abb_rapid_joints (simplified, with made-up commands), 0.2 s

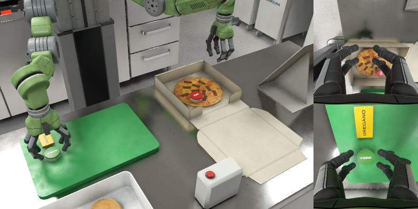R joints 18 14 33 65 123 144 15, 543 -345 51, 0 0 -100, 0 100 0, 57, tips 18 -36 147, 18 36 147, -18 36 146, -18 -35 146. L joints 27 -20 82 53 64 -153 -143, 440 380 121, 0 0 -100, 100 0 0, 34, tips 18 25 147, 18 -25 147, -18 -26 147, -18 25 147. Torso joints 776. Base. Camera 1296 -391 780, -67 38 -63, 49 87 0
T_ROB_R: MoveAbsJ [17.7,13.6,32.8,64.6,123.0,144.0,15.0], v10, fine, tool0;
T_ROB_R: g_MoveTo 56.6;
T_ROB_R: Set_thumb [18.1,-36.2,147.0];
T_ROB_R: Set_index [18.4,36.4,146.6];
T_ROB_R: Set_middle [-18.4,36.1,146.3];
T_ROB_R: Set_ring [-18.4,-35.3,146.2];
T_ROB_L: MoveAbsJ [27.2,-19.9,82.2,52.6,64.5,-152.9,-142.9], v10, fine, tool0;
T_ROB_L: g_MoveTo 33.5;
T_ROB_L: Set_thumb [18.5,24.6,146.9];
T_ROB_L: Set_index [18.4,-25.0,146.9];
T_ROB_L: Set_middle [-18.4,-25.5,146.7];
T_ROB_L: Set_ring [-18.4,25.2,146.5];
Set_torso [775.6];
Set_base [0.0,0.0,0.0];

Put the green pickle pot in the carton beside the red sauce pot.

T_ROB_R: MoveAbsJ [17.7,14.2,29.4,65.4,126.2,139.9,18.2], v100, fine, tool0;
T_ROB_R: Set_index [18.4,36.5,146.5];
T_ROB_L: MoveAbsJ [27.2,-20.0,82.3,52.6,64.5,-152.9,-142.9], v10, fine, tool0;
T_ROB_L: g_MoveTo 33.9;
T_ROB_L: Set_index [18.4,-25.3,147.0];
T_ROB_L: Set_middle [-18.4,-25.4,146.8];
T_ROB_L: Set_ring [-18.4,25.1,146.6];
